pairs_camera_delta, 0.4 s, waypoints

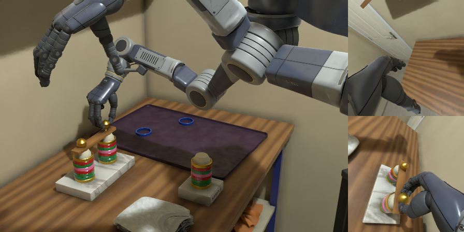R -213 21 1354, 1 92 39, -70 29 -66, 20, tips 15 29 124, 24 64 125, 7 64 125, -10 43 56, -22 42 51. L -146 -71 698, 1 92 40, 95 -13 27, 96, tips 15 12 123, 21 -106 124, 4 -106 125, -13 -107 122, -28 -104 102. Base. Camera 721, -1 -92 -40

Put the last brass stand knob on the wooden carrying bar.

R: position x=+0 y=+6 z=+3 rotation rx=+0.2 ry=+0.3 rz=+0.6 grip=-15 thumb thumb_x=+2 thumb_y=+15 thumb_z=-4 index index_x=-1 index_y=-7 index_z=-2 middle middle_x=+0 middle_y=-7 middle_z=-2 ring ring_x=-1 ring_y=-1 ring_z=+1 little little_x=+0 little_y=+0 little_z=+0 | L: position x=-1 y=+0 z=+0 rotation rx=+0.0 ry=+0.0 rz=+0.1 | base forward=+0 left=+1 turn_left=+0.0
